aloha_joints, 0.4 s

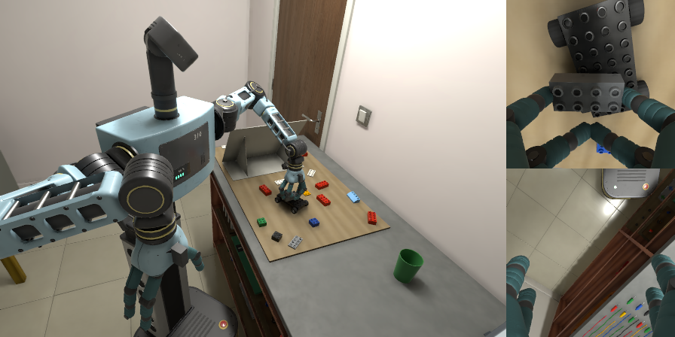R joints 153 79 -127 123 -67 105 133, 350 -320 1253, 0 0 -100, 0 100 0, 112, tips 19 -66 131, 19 66 131, -19 66 131, -19 -66 131. L joints 82 106 -115 121 -104 53 76, 302 430 948, 11 -8 -99, 53 85 -1, 56, tips 19 33 130, 19 -40 131, -19 -5 125, -19 5 125. Torso joints 838. Base. Camera 624 -522 1702, -41 74 -53, 86 51 4
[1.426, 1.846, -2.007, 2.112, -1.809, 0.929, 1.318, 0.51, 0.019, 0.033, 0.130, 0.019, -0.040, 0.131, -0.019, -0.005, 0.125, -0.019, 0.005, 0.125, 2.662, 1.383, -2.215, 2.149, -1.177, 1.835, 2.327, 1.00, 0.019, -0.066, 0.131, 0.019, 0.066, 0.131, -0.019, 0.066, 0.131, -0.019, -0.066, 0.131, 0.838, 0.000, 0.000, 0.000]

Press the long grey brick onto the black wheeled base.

[1.426, 1.797, -2.005, 2.037, -1.825, 0.906, 1.583, 0.37, 0.019, 0.002, 0.120, 0.019, 0.009, 0.113, -0.019, 0.011, 0.114, -0.019, -0.011, 0.114, 2.664, 1.385, -2.214, 2.150, -1.177, 1.837, 2.328, 1.00, 0.019, -0.066, 0.131, 0.019, 0.066, 0.131, -0.019, 0.066, 0.131, -0.019, -0.066, 0.131, 0.838, 0.000, 0.000, 0.000]
